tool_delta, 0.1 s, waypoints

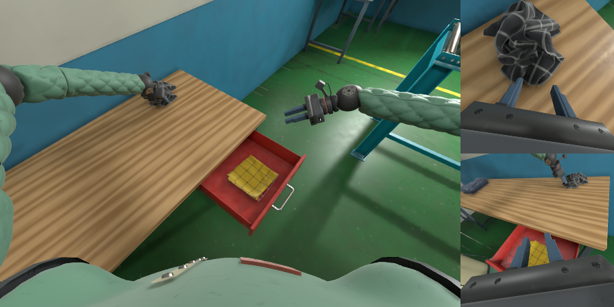R 224 537 550, -87 50 8, 9 0 100, 30. L -395 724 880, 1 85 53, 100 0 -3, 57. Base. Head 0 54. Camera 1584, 0 82 57, 100 0 0

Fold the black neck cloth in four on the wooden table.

R499501500500500500501 L498499517501500499500 B500500500 E500500
